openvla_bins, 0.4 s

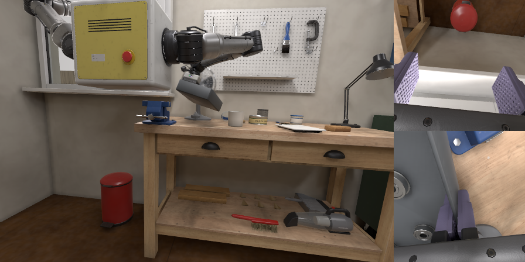R -59 -240 1061, -38 93 1, -86 -35 37, 3. L -589 -525 1118, -4 99 15, -98 -7 18, 94. Base. Camera 998, 4 -99 -15

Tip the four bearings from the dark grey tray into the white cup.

148 93 142 118 168 170 0 128 128 128 128 128 128 255 128 128 128
